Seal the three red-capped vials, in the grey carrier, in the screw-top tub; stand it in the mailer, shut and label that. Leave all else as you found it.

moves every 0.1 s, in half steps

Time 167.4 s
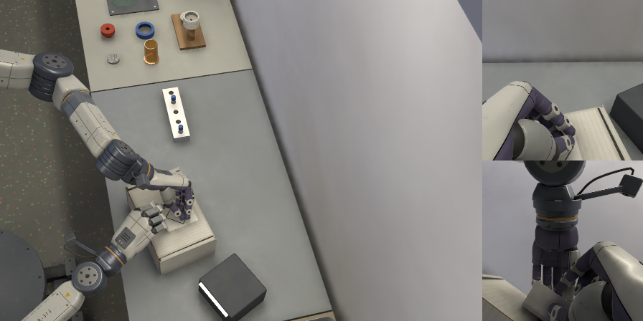C558 R481844423557550566532413538006t514531624i516560625m506544574r490540566l479539560e389849324 L496848424530582451415500448000t515459624i521449626m504450625r488450621l472447609e410821501

R486502492499496502500t501500500
R475502486500506500500
R470502484500510500500t501500501
R468502483500510500500
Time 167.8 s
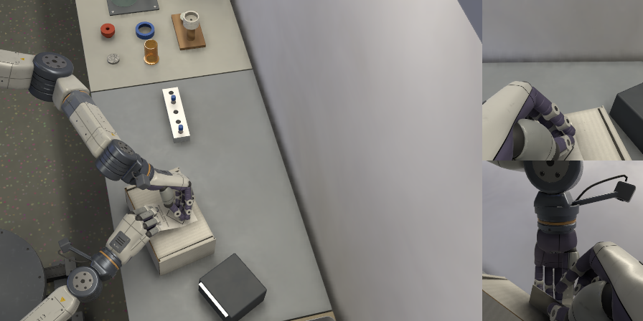C558 R477845421556550566532413538006t515531624i516560625m506544574r490540566l479539560e384849322 L496848424530582451415500448000t515459624i521449626m504450625r488451621l472447609e410821501

R468502483500510500500t500502500
R468504483500510500500
R468504483500512500500
R470504484500510500500t500501500 Lt500497499
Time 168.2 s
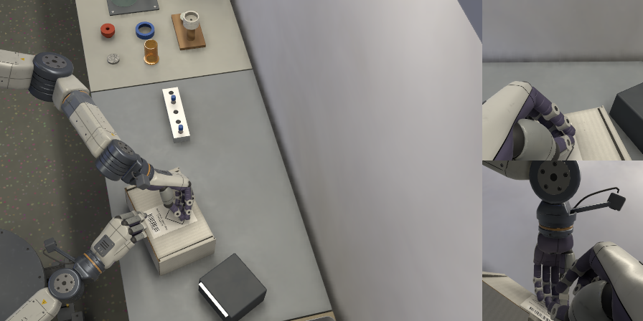C558 R470845417562550561535413535005t515532624i516560625m506544574r490540566l479539560e376850320 L496848424530582451415500448000t515459624i521449626m504450625r488451621l472447609e410821501

R472502485500510500500
R481502488
R491502495
hold
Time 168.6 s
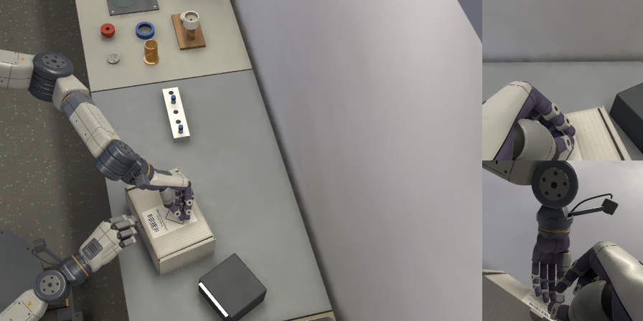C558 R466846414565550558537413534004t515533624i516560625m506544574r490540566l479539560e369851320 L496848424530582451415500448000t514459624i521449626m504450625r488451621l472447609e410821501

hold
hold
R495514507 Lt501497499
R491530512
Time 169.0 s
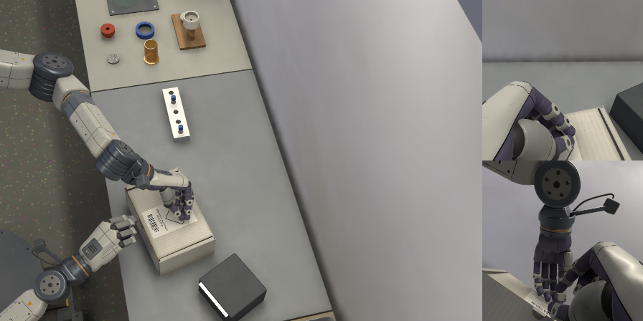C558 R465847415564550558537413534004t515533624i516560625m506544574r490540566l479539560e369852320 L496848424530582451415500448000t514459624i521449626m504450625r488451621l472447609e410821501

R494548510
R499560504
R500564500
R502560501e459538557 L498504499
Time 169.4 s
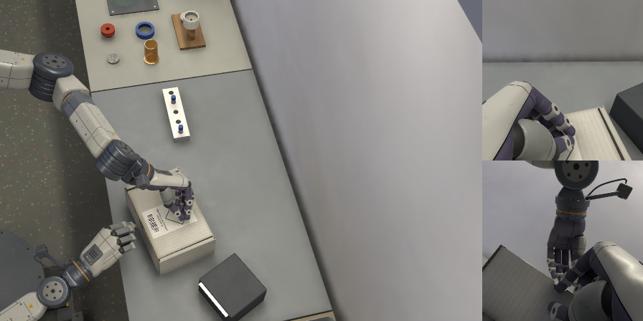C558 R464859416565550558537413534004t515533624i516560625m506544574r490540566l479539560e361860330 L496848424530582451415500448000t515459624i521449626m504450625r488451621l472447609e410821501

R509540505e481526544 L489504496
R516520508e504514523 L476504489
R513506505e513504505 L469506486
L467506485
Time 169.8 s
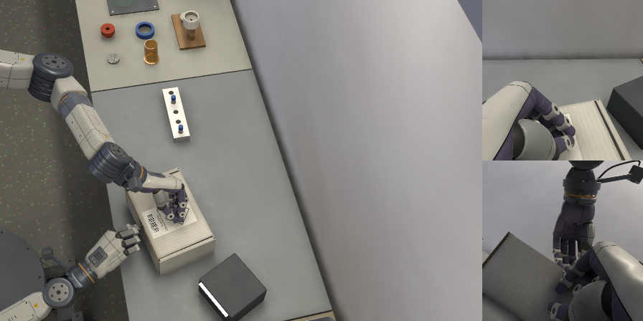C558 R466863417564550558537413534003t515533624i516559625m506544574r490540566l479539560e360864336 L492848422530582451415500448000t515459624i521449626m504450625r488450621l472447609e410822501

L465506484
R502500501 L465506484
Ri500502501 L467506485e497506503
Ri499502501 L467506485
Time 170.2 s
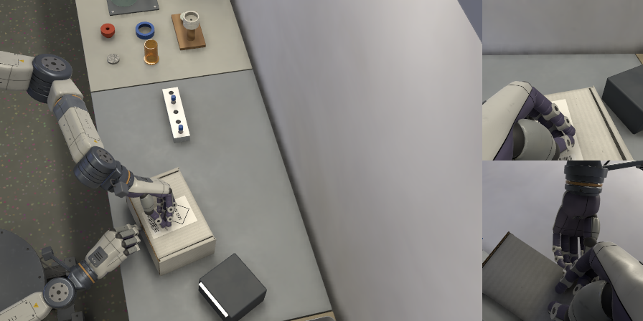C558 R467863417564550558537413534003t515533624i516559625m506544574r490540566l479539560e360863336 L484849419530582451415500448000t515459624i521449626m504450625r488450621l472447609e409824502

L466504487
Ri499503500 L465504484500500500500
L467504485
Ri499504500 L473504487
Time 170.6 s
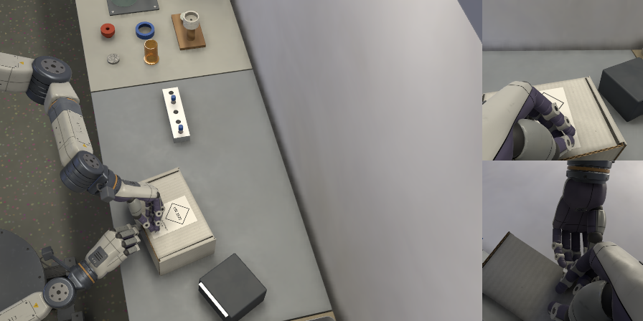C558 R467863417564550558537413534004t515533624i516559625m506544574r490540566l479539560e360863336 L478849416530582451415500448000t515459624i521449626m504450625r488450621l472447609e408826501

L483504493
Ri499504501 L493504497
hold
hold
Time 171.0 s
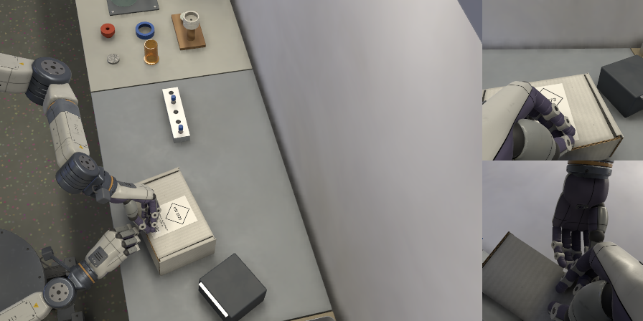C558 R467863417564550558537413534004t515533624i516560625m506544574r490540566l479539560e360863336 L476849415530582451415500448000t515459624i521449626m504450625r488450621l472447609e408827501

R493494484 L500484500i500502499l500499500
R486482469 L499464502t500504500i500495501m500493501r499492501l499493501e509478504
R487456456i500500501 L496440516t500517501i501483502m500482502r499481501l498484501e511468515
R495430453t500494500i500505500 L490432537t501525501i501472501m500474501r500477501l500475500e507468531
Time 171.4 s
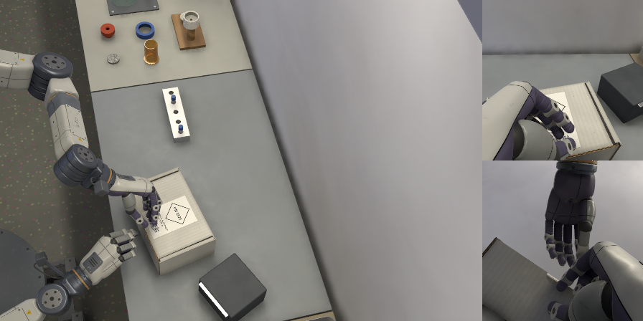C558 R465857410564550558537413534005t515533624i515563626m506544574r490540566l479539560e358860330 L475841417530582451415500448014t515467624i522439627m504438626r487437623l471437611e409823502

R504414450t500482500i500516499 L483434560t500523500i500481499m500481499r501479499l501479499e499474553
R508412445t500482500i500516499 L479442576i499487498m500487499
R506418440 L479448582r500493499l501494499
R501430436 L479454576t500502500
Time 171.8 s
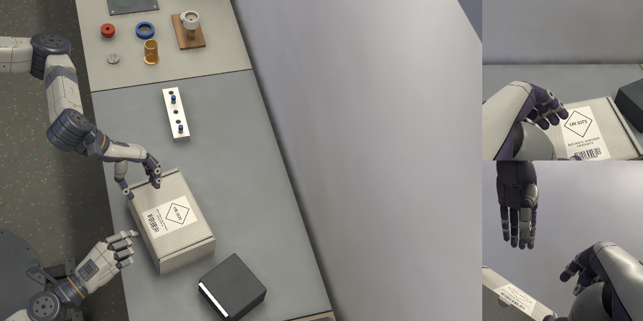C558 R466840399564550558537414534031t515515625i515579625m506544574r490540566l479539560e362845314 L471829433530582451415500448049t515485624i521421625m504421625r488421622l473419609e408819515

R499448446 L483464560
R501464460 L489476541
R502482479 L494488521
hold
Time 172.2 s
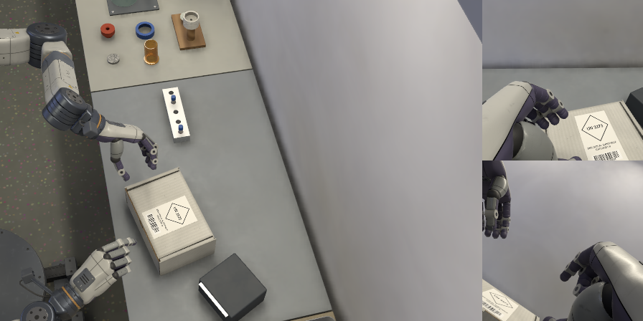C558 R465833392564550558537413534032t515514624i515579625m506544574r490540566l479539560e360838308 L469824440530582451415500448050t515486624i521421625m504421625r487420622l473418609e405817522

hold
hold
hold
R500500500
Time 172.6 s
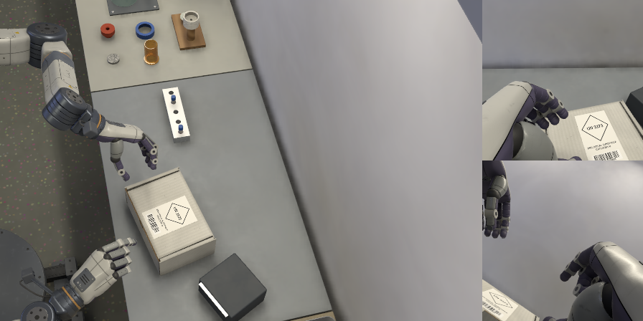C558 R466833392564550558537413534032t515514624i515579625m506544574r490540566l479539560e360838308 L469824440530582451415500448050t515486624i521421625m504421625r487420622l473418609e405817522

hold
hold
hold
hold
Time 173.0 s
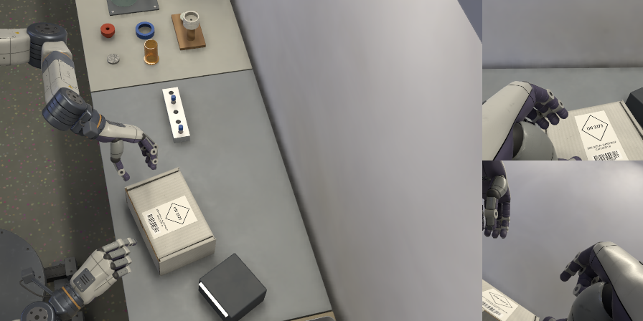C558 R466833392564550558537413534032t515514624i515579625m506544574r490540566l479539560e360838308 L469824440530582451415500448050t515486624i521421625m504421625r487420622l473418609e405817522

done
